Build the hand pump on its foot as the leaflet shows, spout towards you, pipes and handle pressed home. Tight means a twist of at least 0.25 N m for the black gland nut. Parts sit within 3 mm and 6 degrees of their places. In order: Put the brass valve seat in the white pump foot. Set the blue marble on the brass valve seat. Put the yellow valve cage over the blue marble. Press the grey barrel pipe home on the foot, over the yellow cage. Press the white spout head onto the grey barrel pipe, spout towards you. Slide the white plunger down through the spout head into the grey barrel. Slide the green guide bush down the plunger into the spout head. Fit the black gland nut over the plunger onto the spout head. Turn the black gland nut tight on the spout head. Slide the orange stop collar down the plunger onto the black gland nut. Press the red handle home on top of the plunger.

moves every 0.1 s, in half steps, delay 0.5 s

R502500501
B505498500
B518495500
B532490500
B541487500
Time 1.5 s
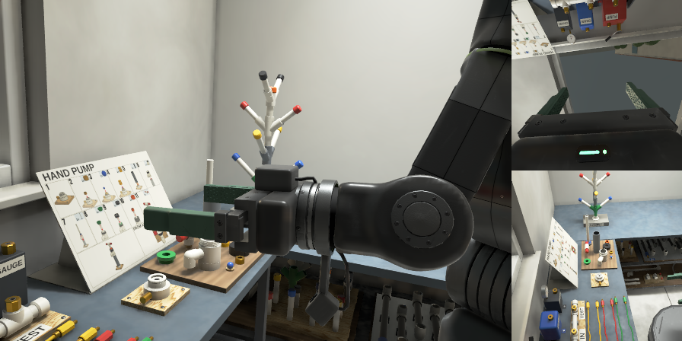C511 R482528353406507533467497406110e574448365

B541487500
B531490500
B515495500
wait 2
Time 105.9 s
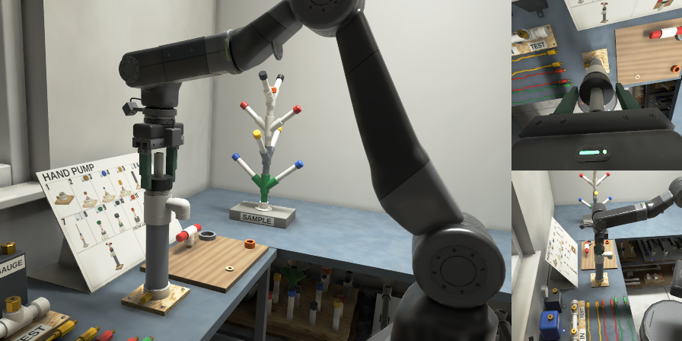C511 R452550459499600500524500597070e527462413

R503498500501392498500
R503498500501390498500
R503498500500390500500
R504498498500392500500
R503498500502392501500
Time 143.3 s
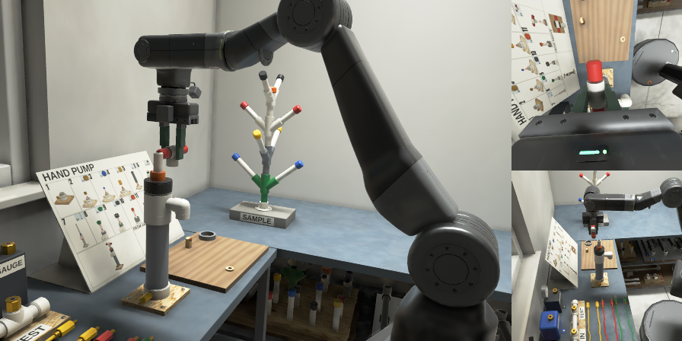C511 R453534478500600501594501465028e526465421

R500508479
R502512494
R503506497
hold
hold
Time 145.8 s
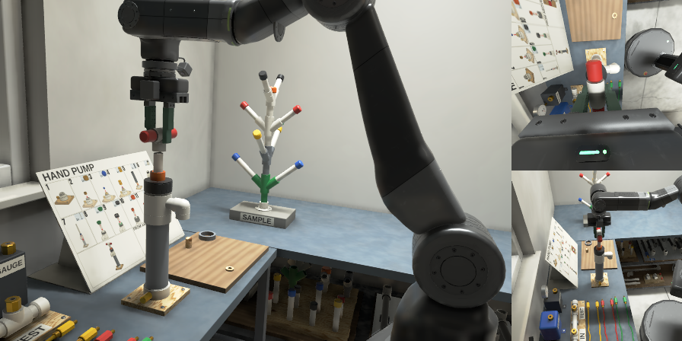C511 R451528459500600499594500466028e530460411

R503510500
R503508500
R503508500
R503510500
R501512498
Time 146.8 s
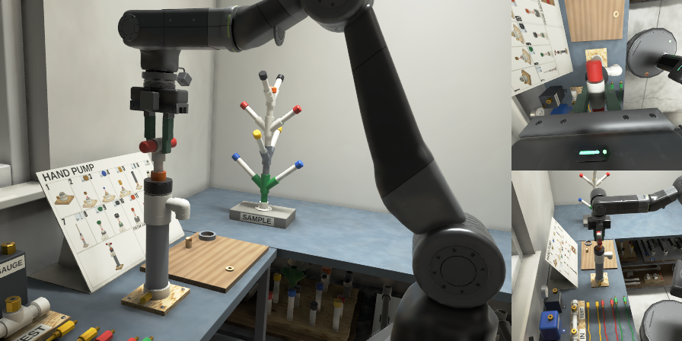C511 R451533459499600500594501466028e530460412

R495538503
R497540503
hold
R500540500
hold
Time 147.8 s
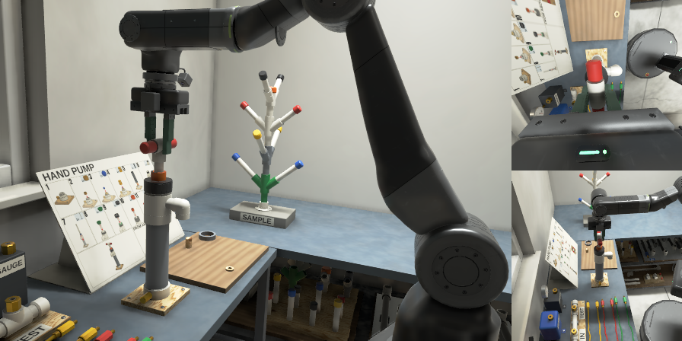C511 R451533459499600500594501467028e530461412

R504498498
R504494498
R504476498
R507458498
R521440491
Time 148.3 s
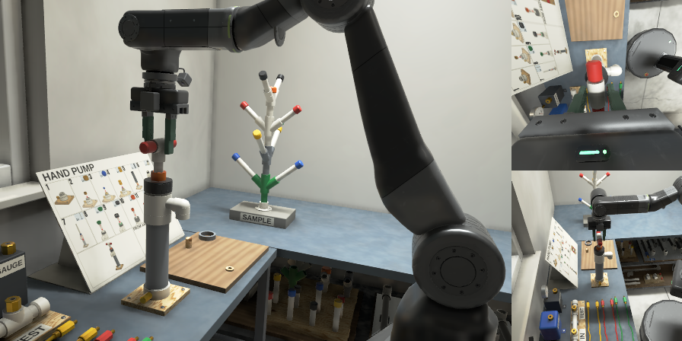C511 R451533459500600499594500467045e530461412

R536432483
R555440473
R568456466
R565470466
R556480471
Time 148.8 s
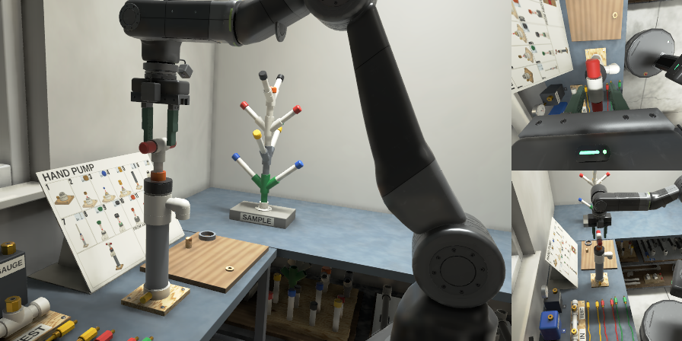C511 R454523458499600499594500467045e533459411

R540490481
R526494488
hold
R504498498
hold
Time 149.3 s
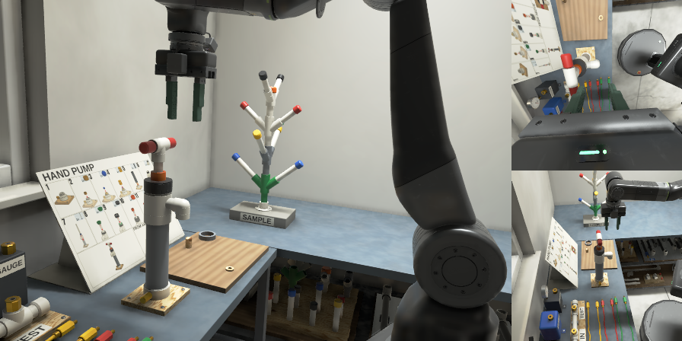C511 R470513449499600500594501467045e549452404

hold
hold
hold
hold
hold
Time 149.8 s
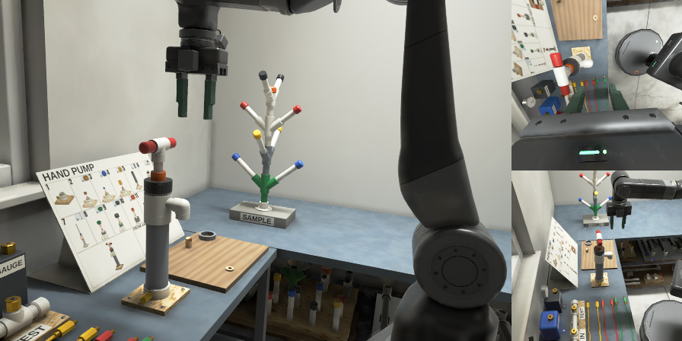C511 R471513448499600499594500467045e552451402

hold
hold
hold
hold
hold
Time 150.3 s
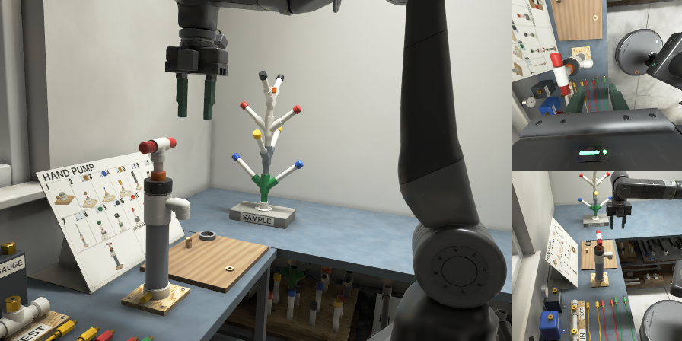C511 R471513448499600499594500467045e552451403

hold
hold
hold
hold
hold
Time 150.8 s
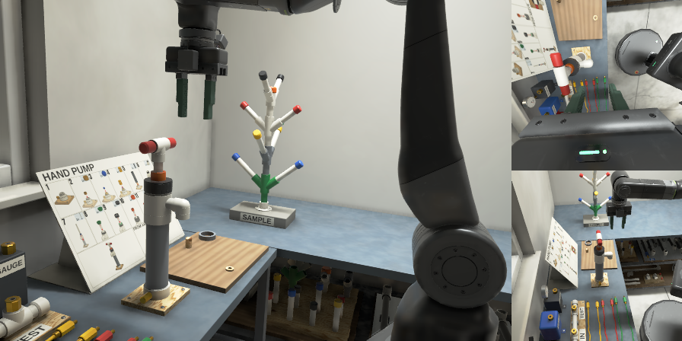C511 R471513448499600499594500467045e552451403

done
